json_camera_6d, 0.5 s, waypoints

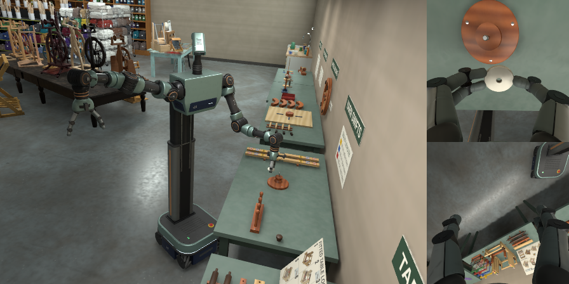R -576 -60 1378, -5 90 43, 75 -25 62, 126, tips 0 -75 146, 12 74 147, -12 74 147. L 397 190 2082, -5 90 43, -29 40 -87, 41, tips 0 32 130, 12 -25 131, -12 -26 131. Base. Camera 1170, 5 -90 -43
{"right": {"position": [-0.576, -0.060, 1.378], "rotation": [-0.664, -0.357, 0.657, 0.745, -0.254, 0.616], "gripper": 0.126, "thumb": [0.000, -0.075, 0.146], "index": [0.012, 0.074, 0.147], "middle": [-0.012, 0.074, 0.147]}, "left": {"position": [0.397, 0.190, 2.082], "rotation": [0.957, 0.168, -0.236, -0.285, 0.402, -0.870], "gripper": 0.041, "thumb": [0.000, 0.032, 0.130], "index": [0.012, -0.025, 0.131], "middle": [-0.012, -0.026, 0.131]}, "base": [0.000, 0.000, 0.000]}

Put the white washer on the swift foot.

{"right": {"position": [-0.576, -0.059, 1.378], "rotation": [-0.664, -0.356, 0.657, 0.746, -0.253, 0.617], "gripper": 0.126, "thumb": [0.000, -0.075, 0.146], "index": [0.012, 0.074, 0.147], "middle": [-0.012, 0.074, 0.147]}, "left": {"position": [0.431, 0.186, 2.095], "rotation": [0.965, 0.158, -0.208, -0.255, 0.408, -0.876], "gripper": 0.026, "thumb": [0.000, 0.029, 0.129], "index": [0.012, -0.022, 0.130], "middle": [-0.012, -0.024, 0.130]}, "base": [0.000, 0.000, -0.001]}
